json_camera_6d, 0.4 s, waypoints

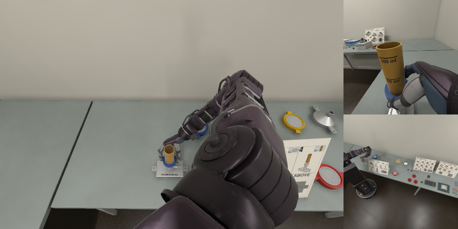R -13 192 702, -13 98 13, -98 -14 10, 53, tips 13 3 105, 21 68 105, 5 68 105, -8 35 48, -18 35 43. Base. Head -52 53. Camera 1642, 0 -60 -80
{"arm": {"position": [-0.013, 0.192, 0.702], "rotation": [-0.119, 0.115, -0.986, -0.985, -0.141, 0.102], "gripper": 0.053, "thumb": [0.013, 0.003, 0.105], "index": [0.021, 0.068, 0.105], "middle": [0.005, 0.068, 0.105], "ring": [-0.008, 0.035, 0.048], "little": [-0.018, 0.035, 0.043]}, "base": [0.000, 0.000, 0.000], "head": [-0.901, 0.920]}

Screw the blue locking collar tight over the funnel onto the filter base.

{"arm": {"position": [-0.009, 0.192, 0.702], "rotation": [-0.325, 0.061, -0.944, -0.886, -0.369, 0.281], "gripper": 0.038, "thumb": [0.014, 0.023, 0.104], "index": [0.019, 0.058, 0.104], "middle": [0.005, 0.056, 0.103], "ring": [-0.008, 0.035, 0.047], "little": [-0.018, 0.034, 0.044]}, "base": [0.000, 0.000, 0.000], "head": [-0.901, 0.920]}
